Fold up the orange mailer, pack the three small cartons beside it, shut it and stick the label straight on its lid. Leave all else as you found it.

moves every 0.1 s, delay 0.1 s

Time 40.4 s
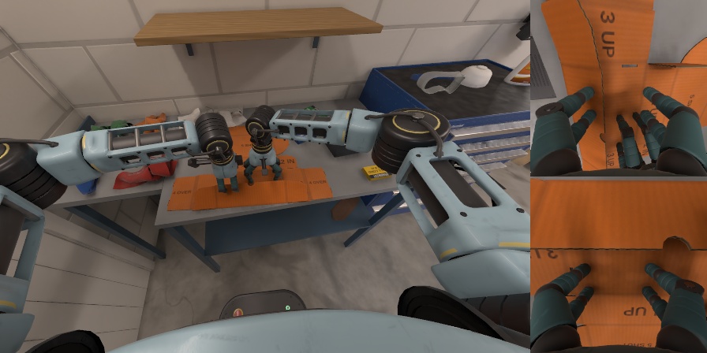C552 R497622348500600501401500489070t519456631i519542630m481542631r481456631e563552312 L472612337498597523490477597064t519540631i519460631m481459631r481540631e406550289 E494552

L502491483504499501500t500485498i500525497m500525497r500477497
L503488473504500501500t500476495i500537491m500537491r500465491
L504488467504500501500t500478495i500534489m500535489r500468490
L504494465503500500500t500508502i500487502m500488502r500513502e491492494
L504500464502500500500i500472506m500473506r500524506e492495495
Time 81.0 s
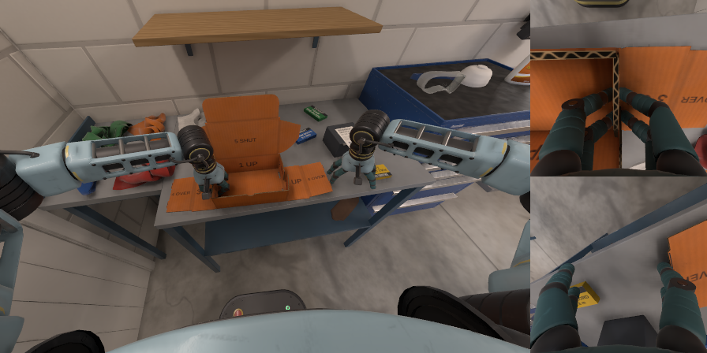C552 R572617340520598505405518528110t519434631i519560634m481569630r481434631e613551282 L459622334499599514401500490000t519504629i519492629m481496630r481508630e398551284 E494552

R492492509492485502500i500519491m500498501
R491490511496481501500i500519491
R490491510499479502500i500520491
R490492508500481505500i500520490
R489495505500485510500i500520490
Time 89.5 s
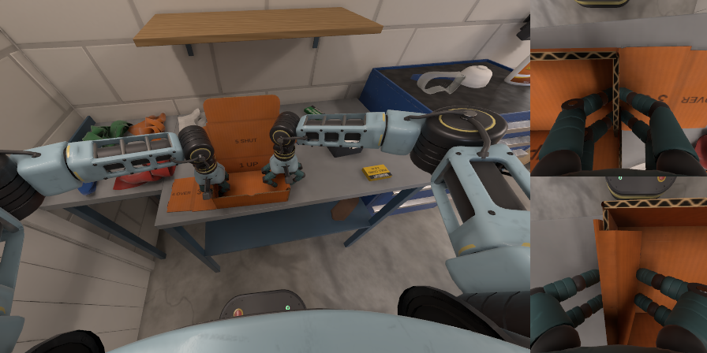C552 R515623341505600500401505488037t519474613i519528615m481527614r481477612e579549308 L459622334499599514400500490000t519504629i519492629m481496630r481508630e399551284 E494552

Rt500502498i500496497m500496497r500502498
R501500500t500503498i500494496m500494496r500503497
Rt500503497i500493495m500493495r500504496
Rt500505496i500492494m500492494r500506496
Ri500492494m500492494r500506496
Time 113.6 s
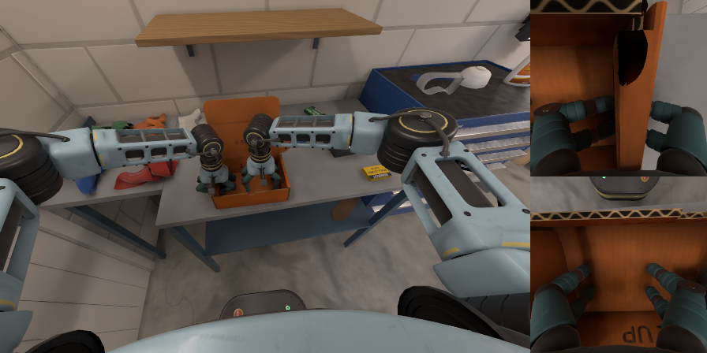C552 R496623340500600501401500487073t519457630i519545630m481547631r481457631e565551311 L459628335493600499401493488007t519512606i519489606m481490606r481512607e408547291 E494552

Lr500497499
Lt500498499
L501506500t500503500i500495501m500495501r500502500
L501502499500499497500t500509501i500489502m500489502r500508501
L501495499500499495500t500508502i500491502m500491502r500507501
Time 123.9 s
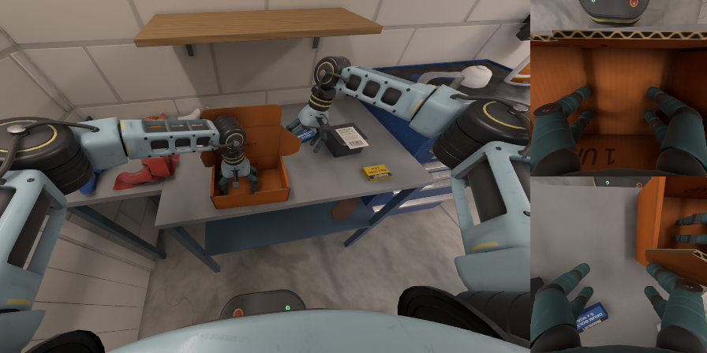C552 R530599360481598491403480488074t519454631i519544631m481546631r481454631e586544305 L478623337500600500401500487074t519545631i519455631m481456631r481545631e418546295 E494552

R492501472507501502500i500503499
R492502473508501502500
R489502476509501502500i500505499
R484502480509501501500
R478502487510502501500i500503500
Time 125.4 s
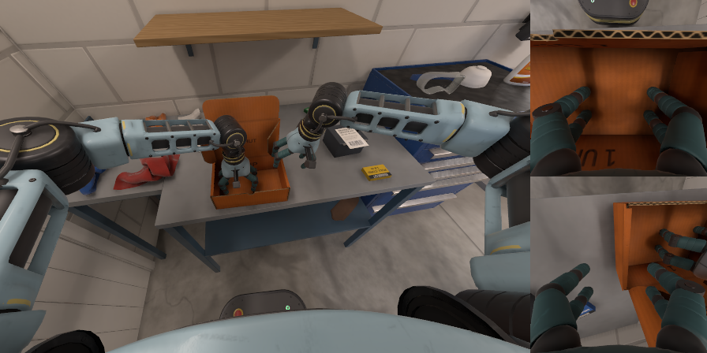C552 R520600346477595519403479487076t519454631i519546631m481548631r481454631e598544298 L478623337500600500401500487074t519545631i519455631m481453631r481545631e419546295 E494552

R536495486489497498500
R528495486493498499500m500499500 Lm500505501
R516497491m500497500
Li500496501
Lm500506500
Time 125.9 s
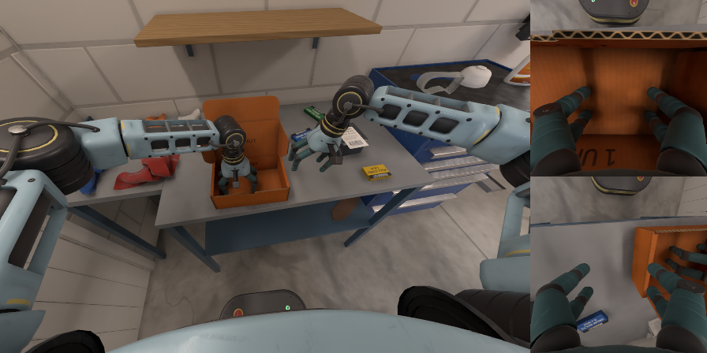C552 R532598340478597507403479486076t519454631i519546631m481548631r481454631e605544292 L478623337500600500401500487074t519545631i519455631m481453631r481545631e418546295 E494552

Lt500496500
Lm500506500
hold
R500501501
Lr500499501
R501501501
Lt500498501m500502501
hold
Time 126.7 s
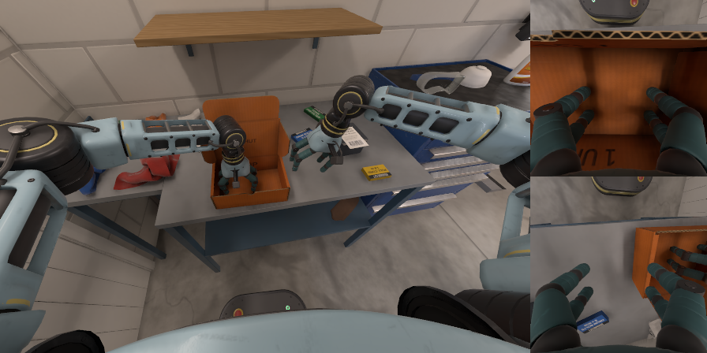C552 R533598341478597506403479486076t519454631i519546631m481547630r481454631e606544292 L478623337500600500401500487073t519544631i519455631m481456631r481545631e418546295 E494552

hold
Li500495500m500501500
R503498499t500499499i500501500r500499500 L499506498
R517492492 L498486497
R527487482499500498500t500498500i500502500m500501501r500498500 L497464494m500501500r500499500
R524487466498500495500 L494444490t500501500i500500499m500499500
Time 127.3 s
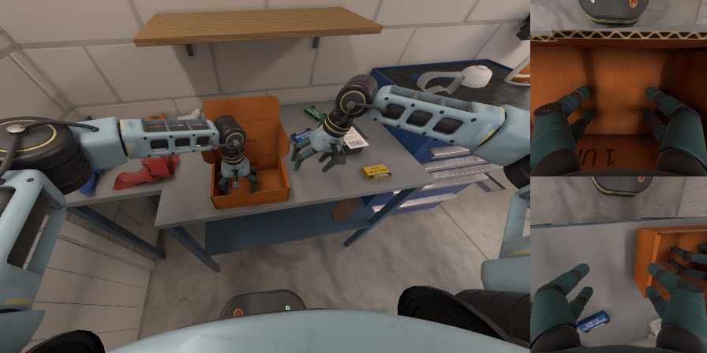C552 R535597339478597506403479487077t519454631i519546631m481547630r481454631e608544289 L477622336500600500401500487074t519543632i519453631m481457631r481544632e418545294 E494552

R514491454497501491500t500498500i500502500m500502500r500497500e512493484 L488441485i500503500r500500499e483469488
R505496449497501489500t500499500m500501500r500498500e505491491 L474449482t500502500i500504500
R501499448496500488500e503494495 L460462483m500499500r500501500
R500500448495500488500e501496498 L448477485r500501500
R500500453496500489500 L442488486t500501499
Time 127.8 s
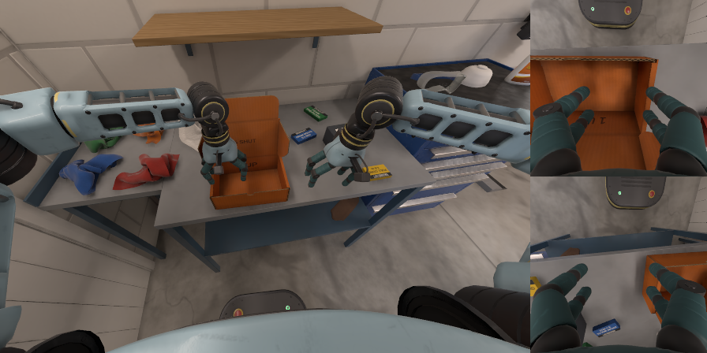C552 R542594321490599503401491488081t519451631i519548631m481548631r481452631e613542282 L469599331500600501401500486074t519544632i519454631m481456631r481544631e407533287 E494552

R500500469 L440494484
L441497479
L444497472
R500501498 L448497465
L451497460
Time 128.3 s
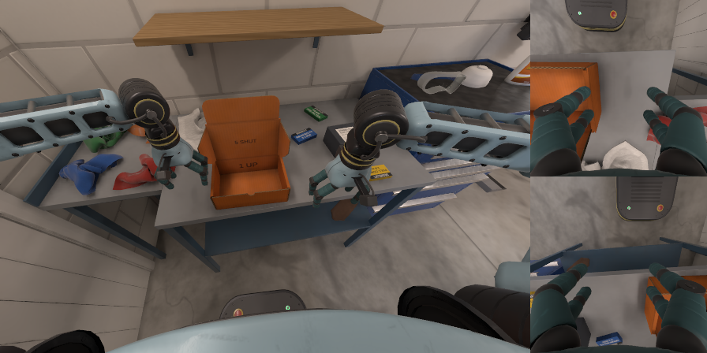C552 R543594309500600500401500488081t519451631i519548631m481549631r481451631e614541281 L444596323500600501401500487074t519545631i519455631m481456631r481545631e388534270 E494552

L452497457
L453498456
L453498457
L453498457
L453497457
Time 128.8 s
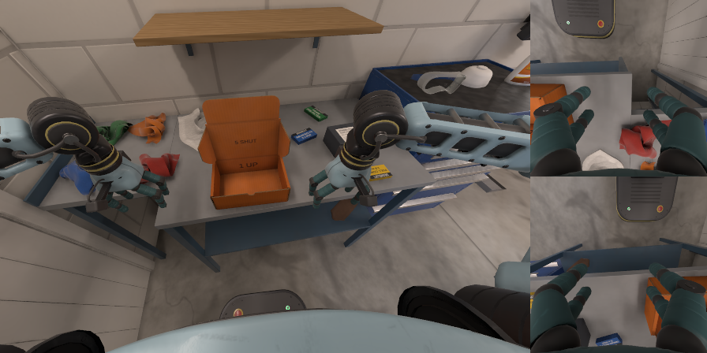C552 R543594309500600500401500488081t519451631i519548631m481549631r481451631e614541281 L422595304501600501401501487074t519545631i519455631m481456631r481545631e374542244 E494552

L454497456
L454498456
L454498456e510532443
L454498456e515527446
L454498457e518517448
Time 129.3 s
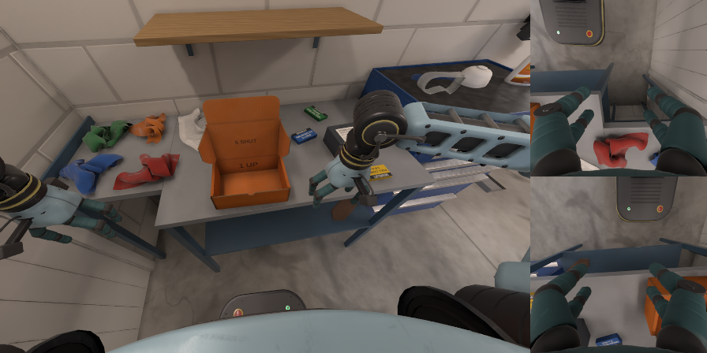C552 R543594309500600500401500488081t519451631i519548631m481549631r481451631e614541281 L401594285500600501401501487074t519545631i519455631m481456631r481545631e374555215 E494552

L459498460e519504454
L473498473e513498470
hold
hold
hold
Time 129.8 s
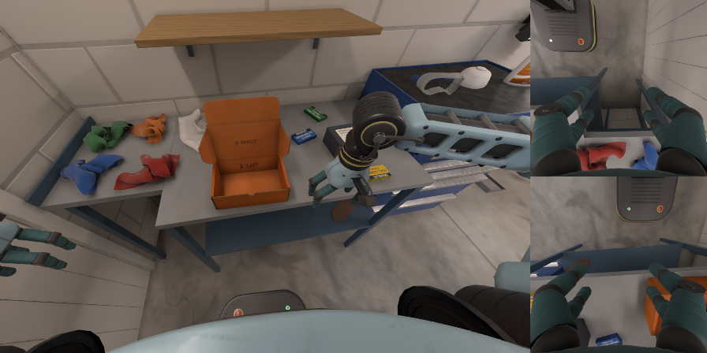C552 R543595309500600500401500488081t519451631i519548631m481549631r481451631e614541282 L386594272500600501401500487074t519545631i519455631m481456631r481545631e381560199 E494552

hold
hold
hold
R501499498 L500499498
R501499498 L500499498
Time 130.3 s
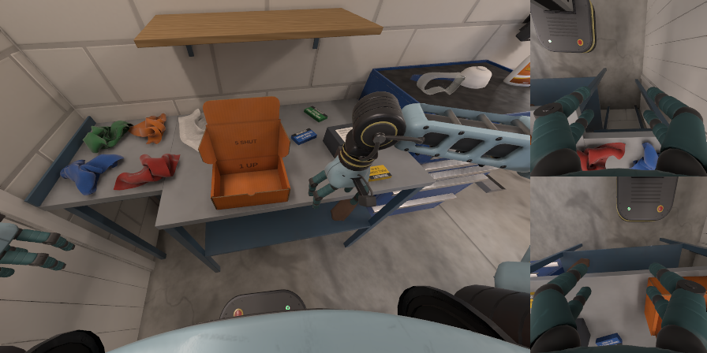C552 R543595309500600500401500488081t519451631i519548631m481549631r481451631e614541282 L386593271500600500401500487074t519545631i519455631m481456631r481545631e381560198 E494552

L500499498
hold
L500499499
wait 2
Rt500499500i500502500m500501500r500499500
Rt500495501i500506501m500506501r500494501
Rt500489501i500512501m500512501r500488501
Rt500487500i500515500m500515500r500485500
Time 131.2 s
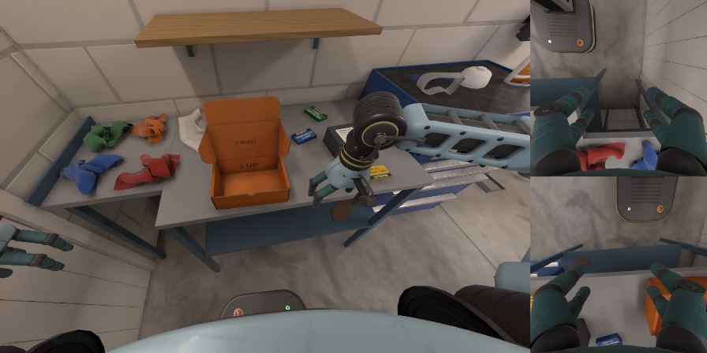C552 R543594309500600500401500488088t519448632i519552631m481552632r481448631e614541281 L386593271500600500401500487074t519545631i519455631m481456631r481545631e381560198 E494552

Rt500488499i500512499m500512499r500488499
Ri500507499
hold
hold
hold
B501498502
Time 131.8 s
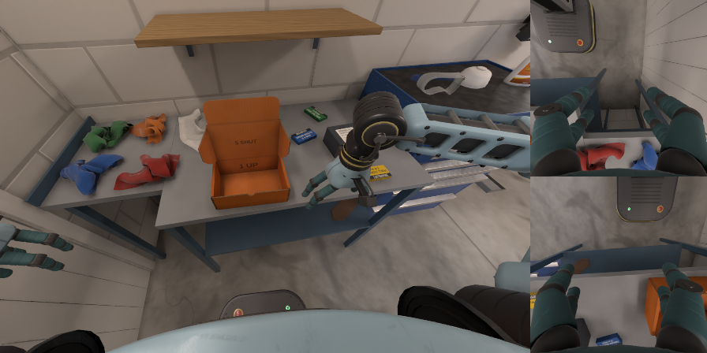C552 R543594309500600500401500488112t518434631i519566631m481566631r481434631e614541281 L386593271500600500401500487074t519545631i519455631m481456631r481545631e381560198 E494552

B502491509
R501500499 B504480520
B507470530
B510461539
B513454547
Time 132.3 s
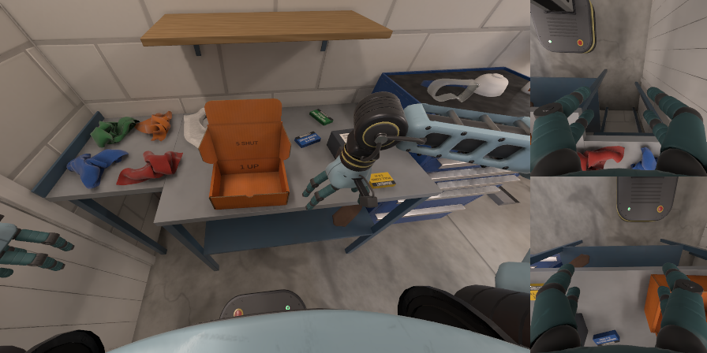C552 R543594309500600500401500488112t518434631i519566631m481566631r481434631e614541279 L387593271500600500401500487074t519545631i519455631m481456631r481545631e379560200 E494552

B515447554
B516442559
B517439563
B518437565
B518436565
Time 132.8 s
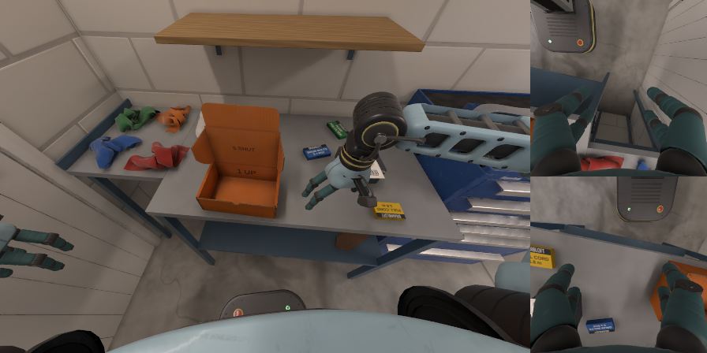C552 R543594309500600500401500488112t518434631i519566631m481566631r481434631e612541278 L386593271500600500401500487074t519545631i519455631m481456631r481545631e377560200 E494552

B518437564
B517440561
B516445557
B514451550
B511459543
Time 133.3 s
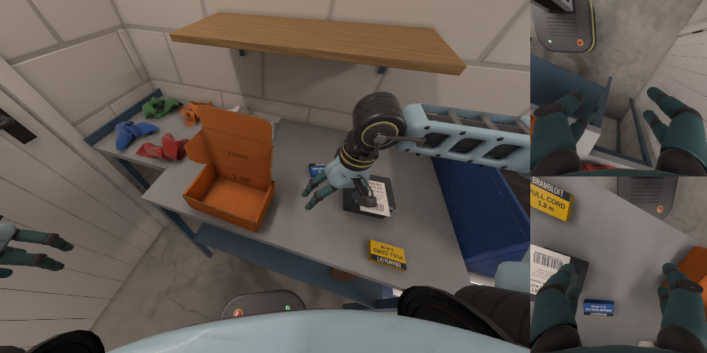C552 R542595309500600500401500488112t518434631i519566631m481566631r481434631e612541278 L386593271500600500401500487074t519545631i519455631m481456631r481545631e377560199 E494552

B508467534
B506476525
B504485515
hold
hold
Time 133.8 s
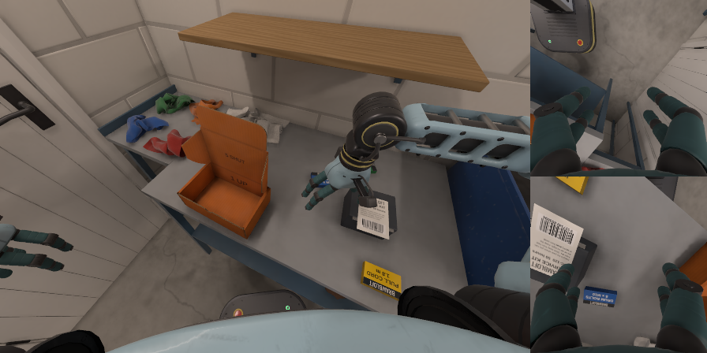C552 R542595308500600500401500488112t518434631i519566631m481566631r481434631e613541281 L386593271500600500401500487074t519545631i519455631m481456631r481545631e380560198 E494552

hold
hold
hold
hold
hold
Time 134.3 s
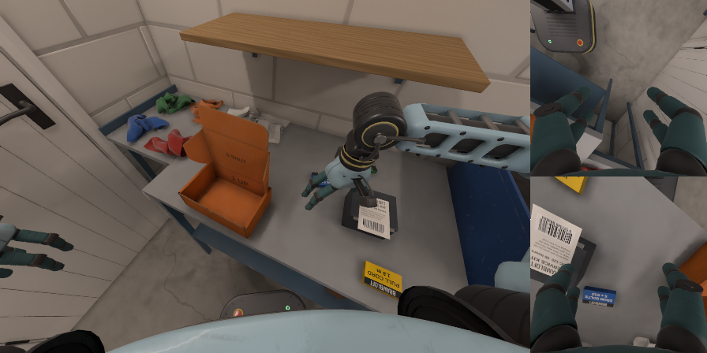C552 R543594308500600500401500488112t518434631i519566631m481566631r481434631e614541282 L386593271500600500401500487074t519545631i519455631m481456631r481545631e381560198 E494552

hold
R496500521500501500500t500502500i500497500m500497500r500503500
R494504542500502500500t500505501i500493502m500494502r500506502
R497516551500503500500t500514504i500478505m500479505r500522505
R504529548501504500500t500505500i500495500m500496500r500505500
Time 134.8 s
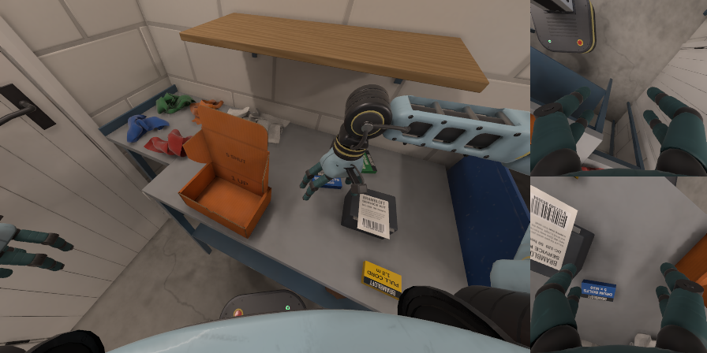C552 R541595318500600499401500490109t518437631i519562632m481562632r481438632e611541285 L386593271500600500401500487074t519545631i519455631m481456631r481545631e381560198 E494552

R515535543501504500500t500502499m500500498
R524533540501504500500t500499498i500504497m500504497r500496497
R533522541501503500500t500502499i500500498m500500498r500500498
R539511543502503500500t500504501i500494501m500494501r500505501
R546503541502503500500t500515502i500478502m500478502r500522502e503501497
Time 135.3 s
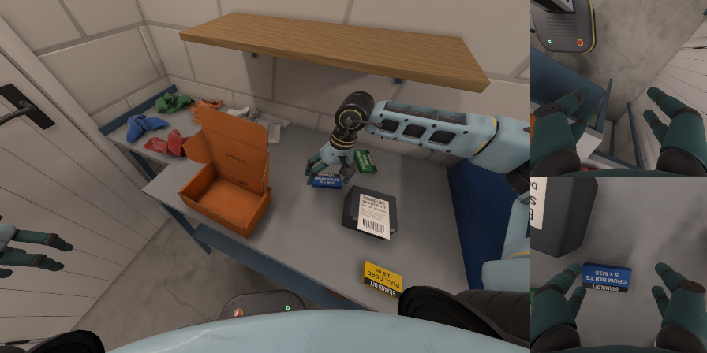C552 R550608338500600499400500495096t519444631i519556631m481556631r481444631e608546290 L386593271500600500401500487074t519545631i519455631m481456631r481545631e381560198 E494552

R551501537502504500500t500504500i500496500m500496500r500504500e505498494
R555500534501504500500
R555500532501504500500t500501499i500498499m500498499r500501499
R556499532501503499500t500501499i500502499m500501499r500498499
R556500531501503499500t500505500i500492500m500491500r500508500
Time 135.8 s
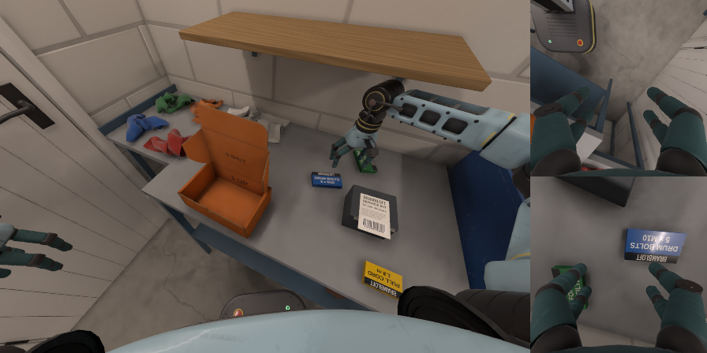C552 R572609354499600499400499501080t519451632i519547632m481547632r481453632e609545288 L386593271500600500401500487074t519545631i519455631m481456631r481545631e381560198 E494552

R556500531501503499500t500499499i500503499m500502499r500498499
R552500529501503499500
R536499520
hold
hold
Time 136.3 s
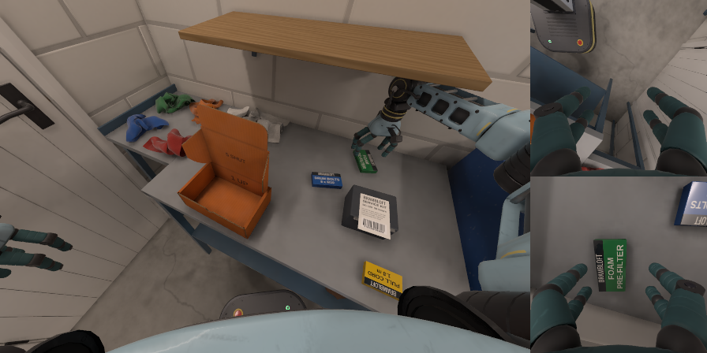C552 R593609367499600499400499504081t519451631i519548631m481548631r481452631e606547291 L386593271500600500401500487074t519545631i519455631m481456631r481545631e381560198 E494552

R501499499m500501500
hold
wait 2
R500500500
hold
hold
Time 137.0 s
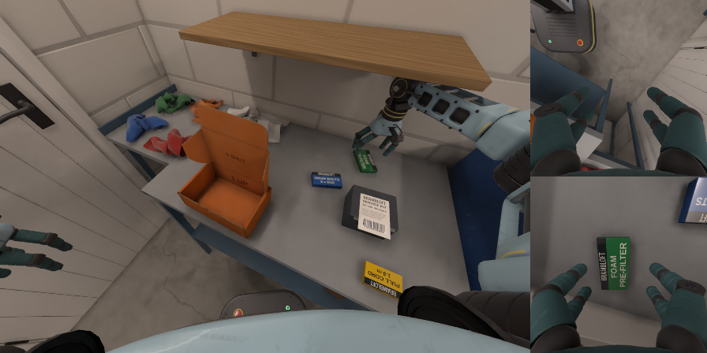C552 R594609367500600500400500504082t519451631i519549631m481549631r481452631e606547292 L386593271500600500401500487074t519545631i519455631m481456631r481545631e381560198 E494552

hold
R504512500t500503500i500496500m500496500r500504500
R507523501t500507501i500490501m500491501r500509501
R507527500t500503500i500496500m500497500r500503500
R504524500t500501500i500499500
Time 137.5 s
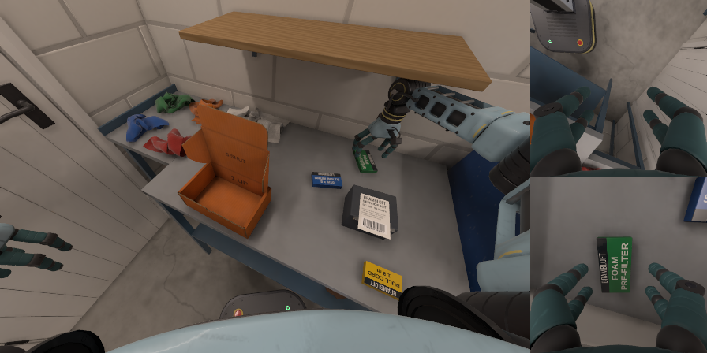C552 R595613368500600500400500504076t519454631i519546631m481546631r481455631e605548292 L386593271500600500401500487074t519545631i519455631m481456631r481545631e381560198 E494552

R502521499i500503500
R501519499i500502500r500498500
R500512499r500499500
R500506499
R500501499
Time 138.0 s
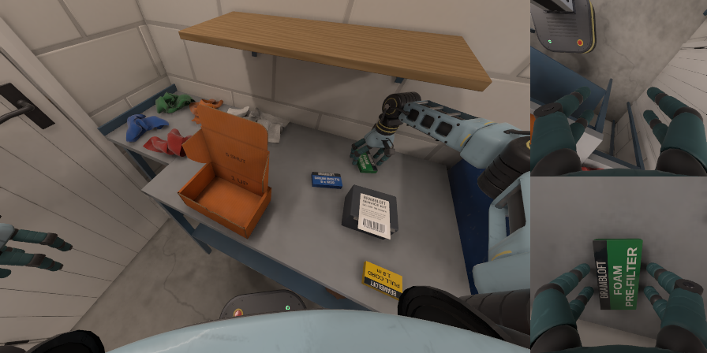C552 R596622368500600500400500504074t519455631i519545631m481545631r481455631e604552293 L386593271500600500401500487074t519545631i519455631m481456631r481545631e381560198 E494552

hold
Rt500506500i500496500m500495500r500505500
hold
Ri500496500m500495500
Rt500505500i500496500m500495500r500505500
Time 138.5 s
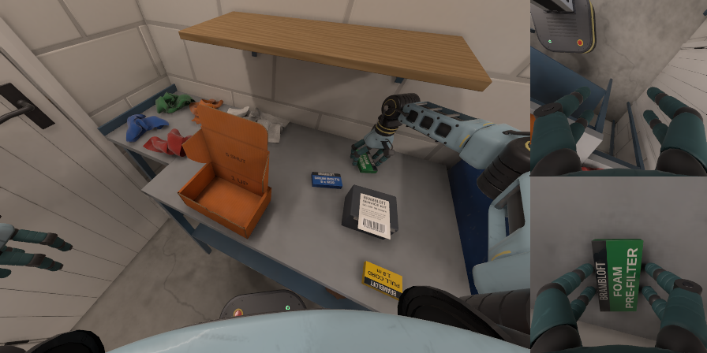C552 R596623368500600500400500504067t519460631i519542631m481542631r481458631e604552293 L386593271500600500401500487074t519545631i519455631m481456631r481545631e381560198 E494552

Rt500505500i500496500m500495500r500505500
Rt500505500i500495500m500495500r500505500
Rt500505500i500495500m500495500r500505500
Rt500505500i500495500m500495500r500505500
Rt500499500i500500499m500500499r500505500
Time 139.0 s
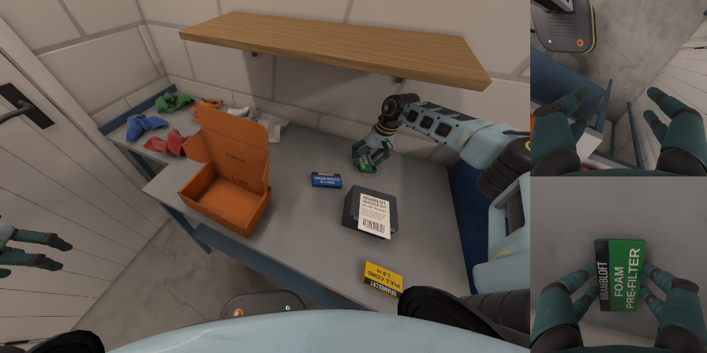C552 R596623368500600500400500504056t519466631i519537631m481536631r481464631e604552293 L386593271500600500401500487074t519545631i519455631m481456631r481545631e381560198 E494552

Rt500503499i500494499m500495499r500505499
Rt500507499i500488498m500488498r500510498
Rt500511498i500483497m500482497r500515497
Ri500484498m500483498
hold
Rm500485498
hold
